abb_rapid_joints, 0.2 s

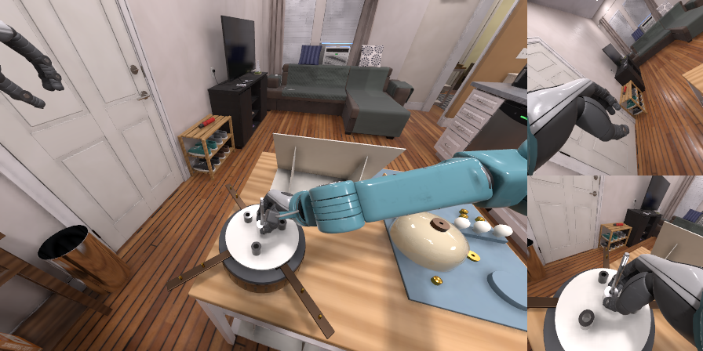R joints 106 33 -105 129 45 -59 113, 442 2 169, -6 43 -90, 99 12 -1, 20, tips 14 29 124, 21 64 126, 4 64 125. L joints 130 75 -77 109 78 -82 36, 508 387 463, 34 1 -94, -94 -5 -34, 33, tips 15 -23 124, 21 -71 125, 4 -71 125. Torso joints 256. Base. Head 0 39. Camera 174 0 542, 78 0 -63, 0 -100 0
T_ROB_R: MoveAbsJ [106.4,33.1,-104.5,128.6,44.7,-59.3,113.3], vmax, fine, tool0;
T_ROB_R: g_MoveTo 19.8;
T_ROB_R: Set_thumb [14.5,29.3,124.0];
T_ROB_R: Set_index [21.0,64.4,125.9];
T_ROB_R: Set_middle [4.0,63.7,125.0];
T_ROB_L: MoveAbsJ [130.3,74.9,-76.5,108.8,77.8,-82.1,36.2], vmax, fine, tool0;
T_ROB_L: g_MoveTo 32.9;
T_ROB_L: Set_thumb [14.6,-22.8,124.5];
T_ROB_L: Set_index [20.8,-70.6,125.3];
T_ROB_L: Set_middle [4.4,-70.8,124.8];
Set_torso [256.4];
Set_base [0.0,0.0,0.0];
Set_head [0.0,39.0];

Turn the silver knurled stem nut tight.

T_ROB_R: MoveAbsJ [103.4,20.9,-101.6,129.6,43.0,-88.7,142.4], vmax, fine, tool0;
T_ROB_R: g_MoveTo 5.0;
T_ROB_R: Set_thumb [17.3,41.8,120.8];
T_ROB_R: Set_index [20.3,53.6,122.8];
T_ROB_R: Set_middle [4.3,60.8,124.0];
T_ROB_L: MoveAbsJ [130.1,75.0,-76.6,108.9,77.7,-81.9,36.2], vmax, fine, tool0;
T_ROB_L: g_MoveTo 32.6;
T_ROB_L: Set_thumb [14.8,-22.0,124.5];
T_ROB_L: Set_index [20.8,-70.9,125.3];
Set_torso [257.8];
Set_head [-0.1,39.1];
